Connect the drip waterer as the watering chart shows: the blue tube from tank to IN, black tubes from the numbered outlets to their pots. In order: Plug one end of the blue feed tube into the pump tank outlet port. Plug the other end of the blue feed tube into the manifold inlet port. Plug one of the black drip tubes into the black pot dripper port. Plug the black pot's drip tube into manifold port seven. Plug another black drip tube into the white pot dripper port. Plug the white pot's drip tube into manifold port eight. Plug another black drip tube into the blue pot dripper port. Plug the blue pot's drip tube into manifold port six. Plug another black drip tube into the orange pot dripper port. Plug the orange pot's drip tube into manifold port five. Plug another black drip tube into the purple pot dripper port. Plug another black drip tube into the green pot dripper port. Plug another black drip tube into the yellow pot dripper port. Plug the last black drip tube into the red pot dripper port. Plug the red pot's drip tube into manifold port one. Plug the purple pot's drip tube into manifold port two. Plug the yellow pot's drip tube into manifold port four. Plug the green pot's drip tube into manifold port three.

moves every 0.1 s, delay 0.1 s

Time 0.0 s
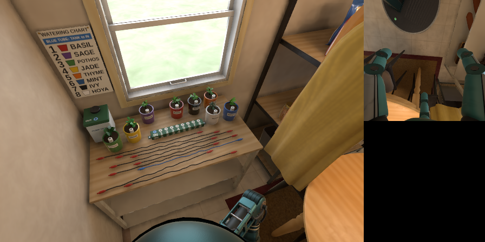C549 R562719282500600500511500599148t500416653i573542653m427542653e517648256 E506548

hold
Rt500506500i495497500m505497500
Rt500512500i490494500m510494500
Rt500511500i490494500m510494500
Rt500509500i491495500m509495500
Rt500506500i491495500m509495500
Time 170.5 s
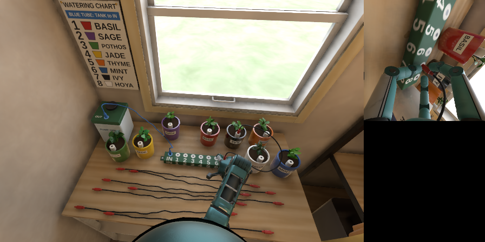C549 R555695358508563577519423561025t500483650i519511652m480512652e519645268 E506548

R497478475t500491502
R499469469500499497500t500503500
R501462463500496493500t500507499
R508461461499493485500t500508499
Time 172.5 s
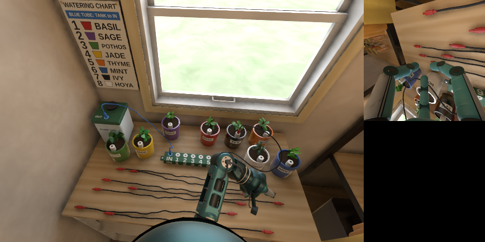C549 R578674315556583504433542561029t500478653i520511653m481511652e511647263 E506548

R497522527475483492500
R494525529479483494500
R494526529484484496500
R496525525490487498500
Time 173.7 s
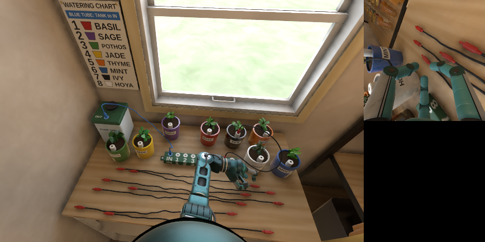C549 R577694333569572490428569508029t500478653i520511653m481511652e511641280 E506548

R500508500e500507501
R500513500e500514500
R500514500e500516499
R500508500e500509500
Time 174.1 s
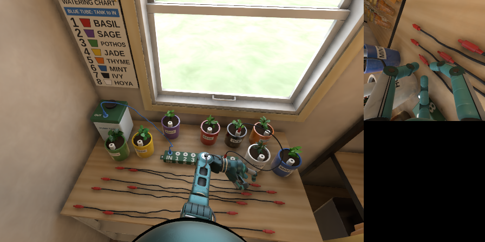C549 R577695333569572490428569508029t500478653i520511653m481511652e511640280 E506548

Re500503500
hold
hold
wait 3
R507502499500499500500
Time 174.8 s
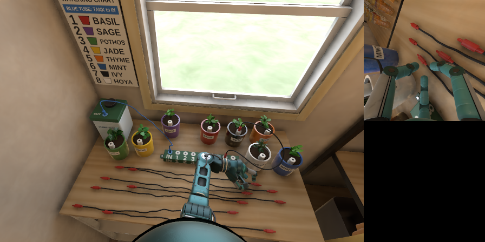C549 R577695333569572490428569509029t500478653i520511653m481511652e511641280 E506548

R513505497501497500500
R517507496501496500500
R516507496501496500500
R514508497
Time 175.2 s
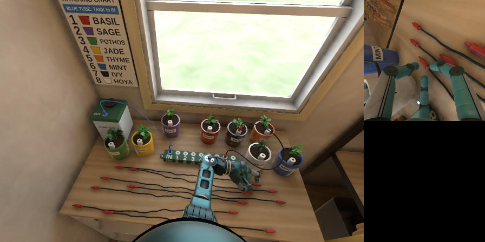C549 R582696332569572493428569507029t500478653i520511653m481511652e513642278 E506548

R511510498500499500500
R508509500
R505507500
R503506499
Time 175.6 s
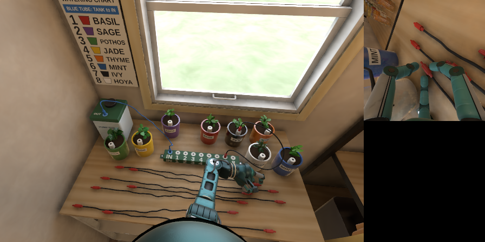C549 R587699331569572495428569505027t500478653i518511652m481511652e515641279 E506548

Rm499501501
Ri502501501
Rm498501502
Ri503502502
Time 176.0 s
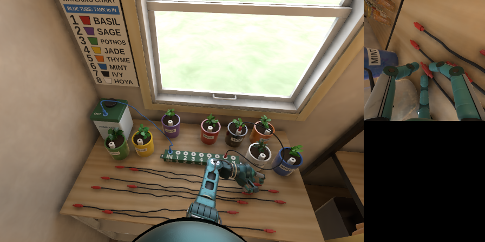C549 R587699332569572495428569505026t500478653i518510651m482510651e516641280 E506548

Rt500504500i500500502m500500502
Rt500509500i495497501m505497501
Rt500507500i496498501m504498501
Rt500510496i489494495m511494495
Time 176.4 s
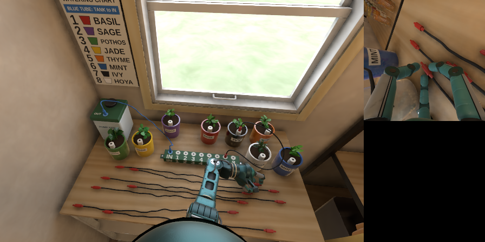C549 R587699332569572495428569505021t500481653i516509652m484509652e516641280 E506548

Rt500520488i476486484m525486483
R501504500t500529480i465480470m536479469
Rt500524482i464479467m537479466
Rt500518487i465480468m535480467
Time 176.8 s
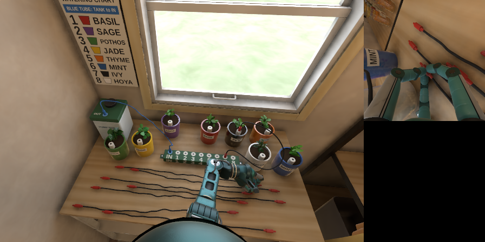C549 R587700331569572495428569505002t500498646i511507650m489506651e516641280 E506548

Rt500512492i468482474m531482474
Rm531482473
Rt500512492i468482473
Rt500511493i470483475m530483475
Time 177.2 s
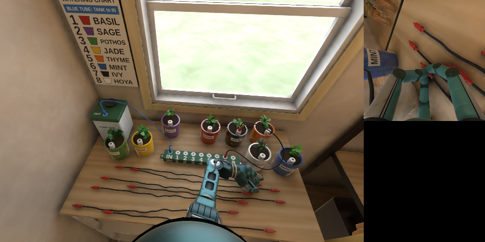C549 R587700331569572495428570505000t500500644i511506650m490506650e516641280 E506548

Rt500507495i474485480m526485480
Rt500495500i476486483m524486483
Rt500492500
Rt500492500
Rt500498500
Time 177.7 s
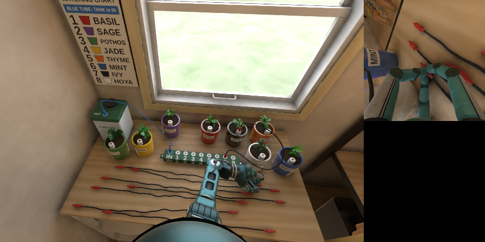C549 R587700331569572495428570505003t500495644i511506650m490506650e516641280 E506548

Rt500502500
Rt500504500
hold
hold
hold
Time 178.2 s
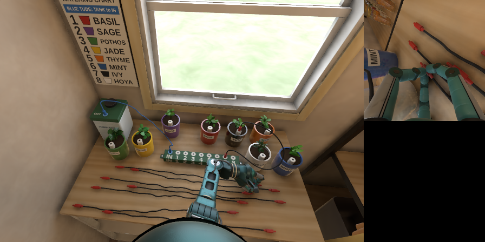C549 R587700331569572495428569505002t500496645i511506650m490506651e516641280 E506548

hold
Ri485491493m516491492
hold
Rm516491491
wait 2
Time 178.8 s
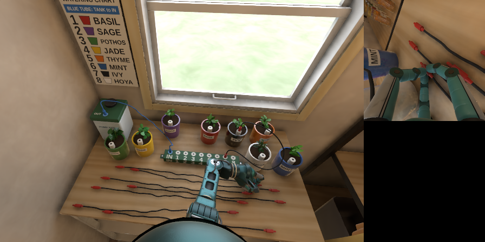C549 R587700332569572495428570505003t500496644i511507652m490506652e516641280 E506548

hold
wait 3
Rt500491508i501501501m499501501
hold
Rt500493506
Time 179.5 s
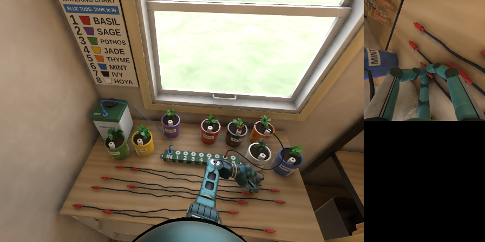C549 R587700332569572495428570505004t500494646i512507652m490506652e516641280 E506548

Rt500497501i499499500m502499499
Rt500507496i489493494m513493493
Rt500518489i476486483m526485482
Rt500527482i465480470m536479468
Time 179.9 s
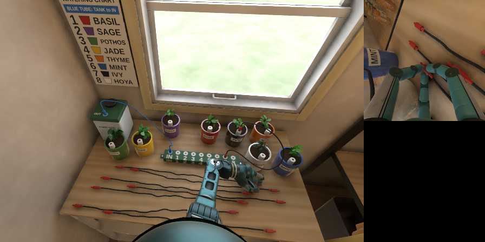C549 R587700332569572495428570505009t500488651i511507652m488507652e516641280 E506548

Rt500522483i463479465m539478463
Rt500516487
Rt500515489i463479466
hold
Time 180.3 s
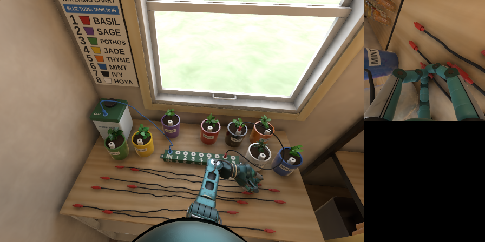C549 R587700332569572495428570505000t500501644i510506651m490506652e516641280 E506548

hold
Rt500494502
Rt500491502
Rt500489502
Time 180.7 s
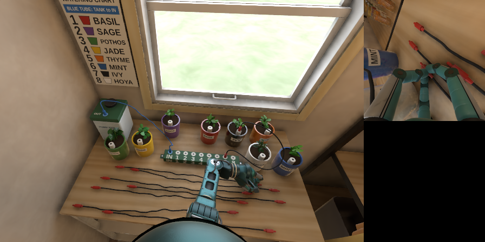C549 R587700332569572495428570506000t500499645i510506651m490506652e516641280 E506548

Rt500497501
Rt500503500m537479465
hold
hold
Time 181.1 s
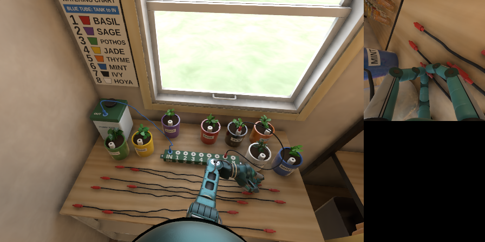C549 R587700332569572495428569505002t500495646i511506651m491505651e516641280 E506548

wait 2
R499499501
R499493501
R500483497501501501500
R502474490502505502500
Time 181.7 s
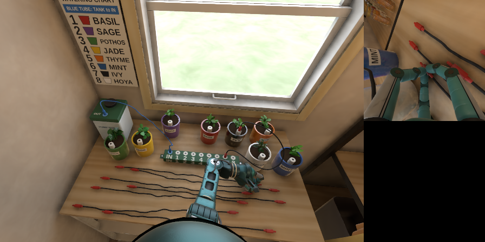C549 R587698331569572495428569505002t500496646i511506651m491505651e515641278 E506548

R508467478504514506500
R514465469506521511500
R518466470509523515500
R518467476511523518500
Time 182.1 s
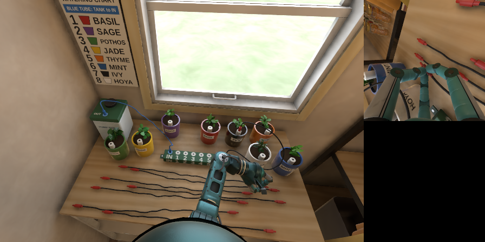C549 R590686323561579488424562522002t500496646i511506651m491505651e516643274 E506548

R518469484513521521500
R517470491515517523500
R515471500517512524500
R514471508518507525500
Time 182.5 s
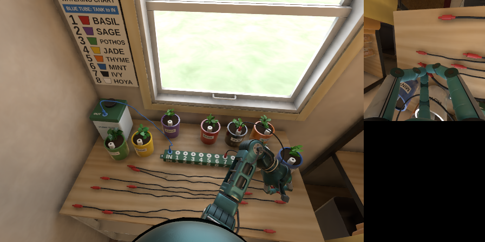C549 R596674316531594491422531554002t500496646i511506651m491505651e527639277 E506548

R513472516519503524500
R511471522520500523500
R508471527521498521500
R505473531522499520500
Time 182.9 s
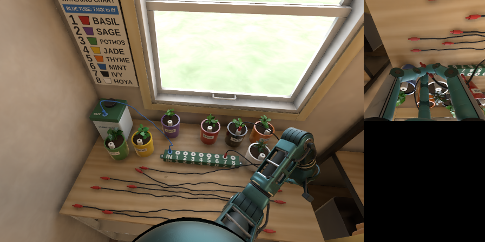C549 R600662322497599517422487561002t500496646i511506651m491505651e544629282 E506548

R500479534522502521500
R495485537520506522500
R489495536516510522500
R485505533512512521500
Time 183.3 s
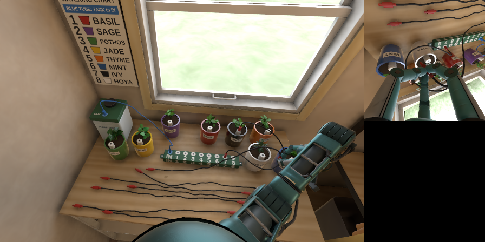C549 R600652337470584545433448553002t500496646i511506651m491505651e556618283 E506548

R485515526508511517500
R488521518505508512500
R493521509
R498517503
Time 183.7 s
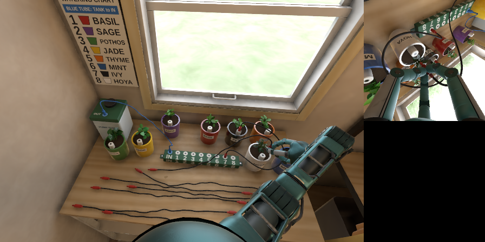C549 R594656348459568560456427553002t500496646i511506651m491505651e558615284 E506548

R500510500
hold
hold
hold
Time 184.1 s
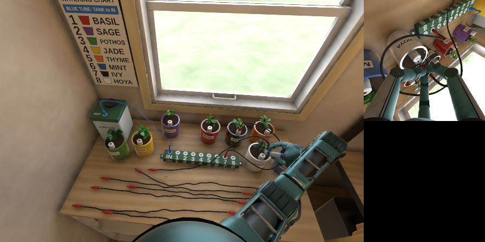C549 R594661349459567561458426553002t500496646i511506651m491505651e557616284 E506548

hold
R499504499501500500500
R499507498502500501500
R500509498
R500509499
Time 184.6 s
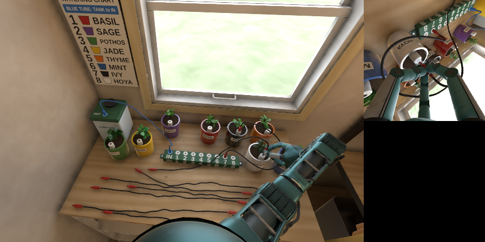C549 R593662349458566562458425552002t500496646i511506651m491505651e557617283 E506548

R500509500
R500508500
hold
hold
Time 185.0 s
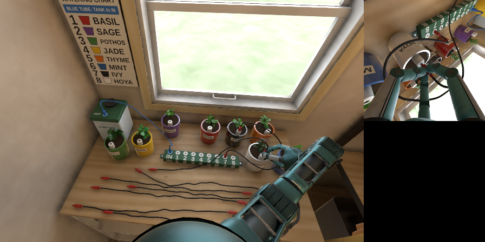C549 R594665349458566563458425551002t500496646i511506651m491505651e557617283 E506548

hold
R499507500
R499511500499500500500
R499513500
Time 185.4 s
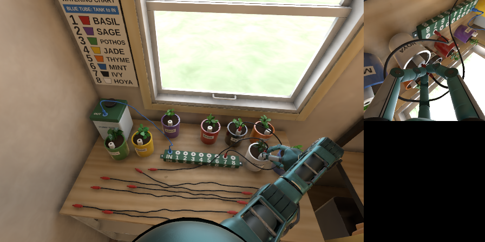C549 R594666349458566563458425551002t500496646i511506651m491505651e557617283 E506548

R499514500
hold
R499510500
hold
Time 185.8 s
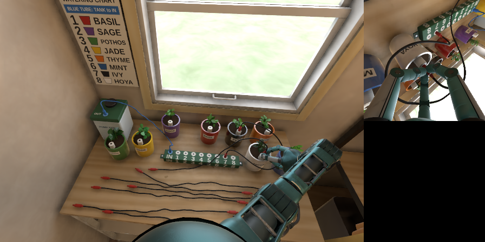C548 R594667349458565563458424550002t500496646i511506651m491505651e558617283 E506548

hold
R499508500i479488486m521488486
R499506500t500499500i499500500m501500500
R499503501i501500500m499500500
R499501501t500498500i501501500m499501500
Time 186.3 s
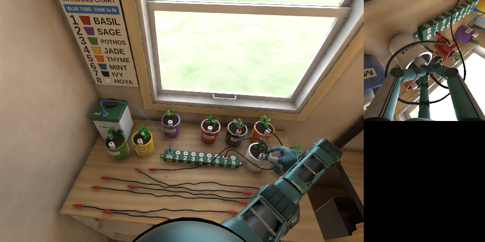C549 R594667349458566563458425551003t500495646i511506652m490506652e558617283 E506548

R499499502t500498500i502501500m498501500
R499498501t500497501i502501500m498501500
R501497498t500491503i507504500m491505500
R504495494t500489504i508505500m490506500
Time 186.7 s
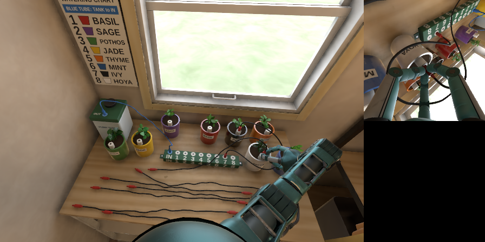C549 R594667348458566562458425552007t500493647i513507652m489507652e557617283 E506548

R507492489t500489504i506503500
R510488485t500493503i502501501m497502501
R513481481t500495502m500500501
R515474479
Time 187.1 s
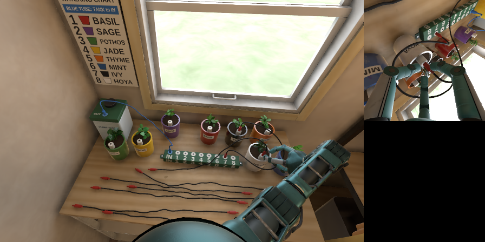C549 R596664344458566562458425552028t500481651i520511652m480512652e558618280 E506548

R518465476504500500500
R517459475510501499500
R507460485518504501500
R493464498524508504500
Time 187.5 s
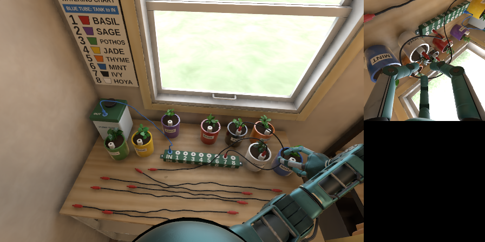C549 R603650335459563567458422547028t500478652i519511652m480511653e563617274 E506548

R480470507525511509500
R471475510523514515500
R466480512519514520500
R464484511516514523500
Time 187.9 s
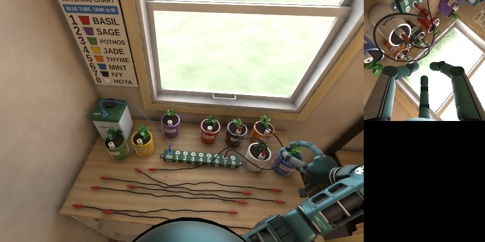C549 R597636337467533588473407524028t500478652i519511652m480511653e556627266 E506548

R464487510512513525500
R464490508509511527500
R464493508505509528500
R464495508503508528500
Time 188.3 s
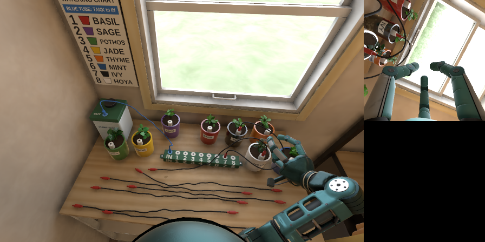C549 R583629341478507597510401509028t500478652i519511652m480511653e543638262 E506548

R464497507500507528500
R464500506498505529500
R463503505496504529500
R464504505494504528500
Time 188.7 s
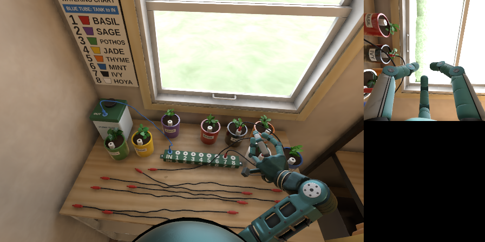C549 R568628344488499599550413505028t500478652i519511652m480511653e532643259 E506548

R464506505492503527500
R463507504490501527500
R462509503488500527500
R462510502486500526500
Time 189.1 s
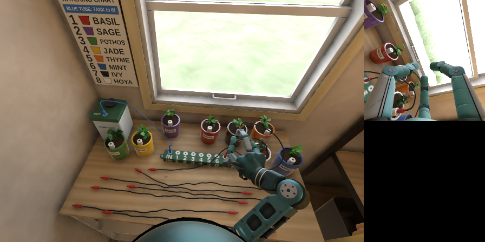C549 R553630346492507599580441510028t500478652i519511652m480511653e523646257 E506548

R462512501484499525500
R462513500482498524500
R461514499481498523500
R460516498480497522500
